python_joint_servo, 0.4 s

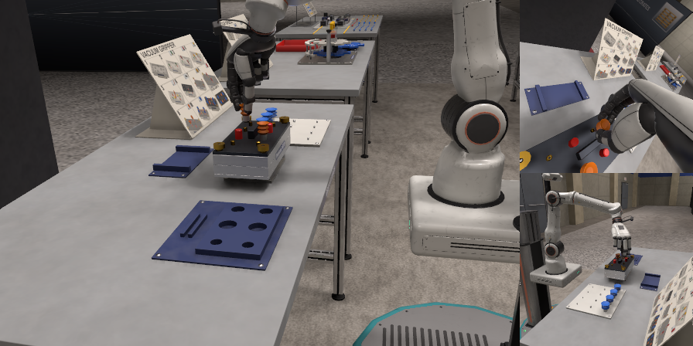R joints -11 1 105 -60 75 60, 596 -15 156, 0 -1 -100, 56 -83 1, 18, tips 22 45 176, 34 83 178, 9 85 178, -15 61 79, -31 60 72. Torso joints 374. Base. Camera 251 1203 468, 23 -90 -37, -97 -23 -4
arm.servo_j([-0.190, 0.016, 1.827, -1.043, 1.313, 1.045])
arm.gripper.move(0.018)
arm.move_thumb(0.022, 0.045, 0.176)
arm.move_index(0.034, 0.083, 0.178)
arm.move_middle(0.009, 0.085, 0.178)
arm.move_ring(-0.015, 0.061, 0.079)
arm.move_little(-0.031, 0.060, 0.072)
torso.move(0.374)
base.move(0.000, 0.000, 0.000)

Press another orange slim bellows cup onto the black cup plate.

arm.servo_j([-0.187, 0.019, 1.837, -1.033, 1.295, 1.055])
arm.gripper.move(0.003)
arm.move_thumb(0.025, 0.074, 0.166)
arm.move_index(0.031, 0.068, 0.172)
arm.move_middle(0.008, 0.071, 0.171)
arm.move_ring(-0.015, 0.062, 0.079)
arm.move_little(-0.030, 0.059, 0.073)
